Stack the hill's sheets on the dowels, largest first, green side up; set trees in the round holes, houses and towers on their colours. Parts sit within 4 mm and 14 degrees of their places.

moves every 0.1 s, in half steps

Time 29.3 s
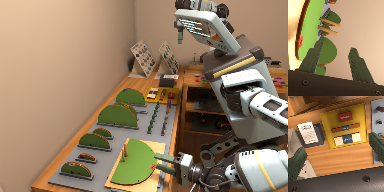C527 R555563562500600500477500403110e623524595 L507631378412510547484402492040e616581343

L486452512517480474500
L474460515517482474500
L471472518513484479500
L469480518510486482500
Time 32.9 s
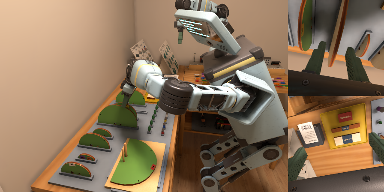C527 R555563562500600500477500403110e623524595 L470619460467594508477500403036e522571387

L496512501
L491522501
L487530500499500502500
L487532500
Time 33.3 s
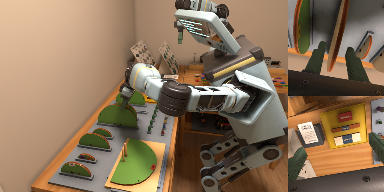C527 R555563562500600500477500403110e623524595 L468625460466594508477500403036e522573387

L491526501
L493516502
hold
hold
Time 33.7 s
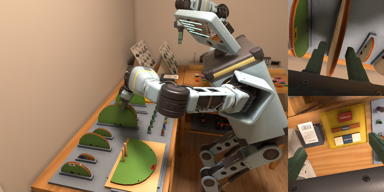C527 R555563562500600500477500403110e623524595 L467628461466594508477500403036e521575388

L501500498500500500464
hold
L500500500
hold
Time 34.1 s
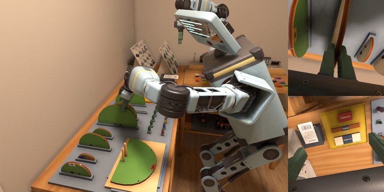C527 R555563562500600500477500403110e623524595 L467628460466594508477500403008e521575388

hold
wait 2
L500490500
L500478500
L500468500499502502500
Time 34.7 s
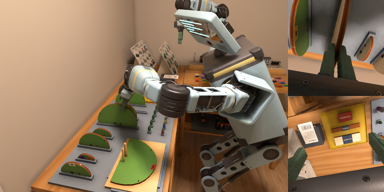C527 R555563562500600500477500403110e623524595 L467626461466594508477500403007e521574388

L501462498499502504500
L500464492496506507500
L501472484492512512500e514482483
L502478473490516520500
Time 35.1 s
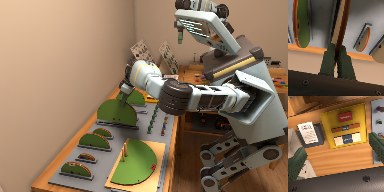C527 R555563562500600500477500403110e623524595 L467619459462592506472495404007e523571386

L505476464487520523500
L507478456484522524500
L508480454484522524500
L507482452484522524500
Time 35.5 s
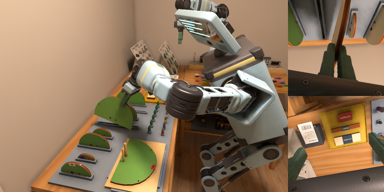C527 R555563562500600500477500403110e623524595 L469614450446584504460479411007e528570377

L507482450484522524500
L508482448486522525500
L510484449486522525500
L510486447483522526500e553518445
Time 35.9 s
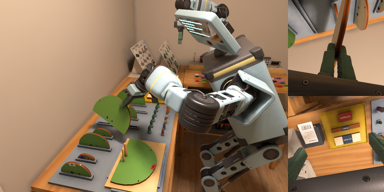C527 R555563562500600500477500403110e623524595 L470610439432573506451461422007e537574365

L510488447483522526500
L508490446486522525500
L509494444486522525500
L510498442484522524500
